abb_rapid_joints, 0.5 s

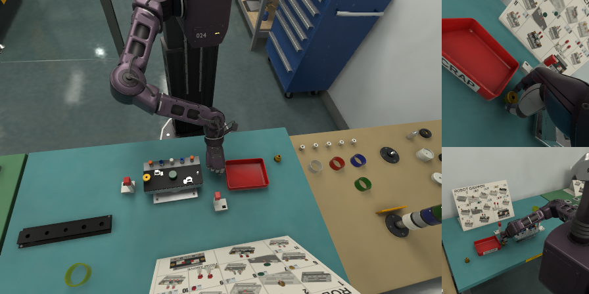R joints 74 35 -104 100 33 -69 96, 533 -103 24, 0 1 -100, 98 -20 0, 10, tips 13 24 104, 14 55 105, 5 38 53, -9 35 47, -18 35 43. Torso joints 691. Base. Camera 831 -291 749, -45 28 -85, 37 92 10
MoveAbsJ [74.0,34.6,-104.3,99.9,32.5,-68.9,96.0], vmax, fine, tool0;
g_MoveTo 10.2;
Set_thumb [12.7,23.6,104.0];
Set_index [13.7,54.9,105.3];
Set_middle [5.0,37.9,52.7];
Set_ring [-8.8,35.3,47.4];
Set_little [-18.2,34.6,43.1];
Set_torso [691.3];
Set_base [0.0,0.0,0.0];

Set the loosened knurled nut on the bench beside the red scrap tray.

MoveAbsJ [74.0,34.6,-104.3,100.1,32.6,-69.0,96.0], vmax, fine, tool0;
g_MoveTo 13.4;
Set_thumb [12.7,20.9,104.1];
Set_index [13.8,57.7,105.4];
Set_middle [5.0,37.5,53.0];
Set_ring [-8.9,35.5,47.1];
Set_little [-17.9,34.7,43.2];
Set_base [0.1,-0.1,0.0];
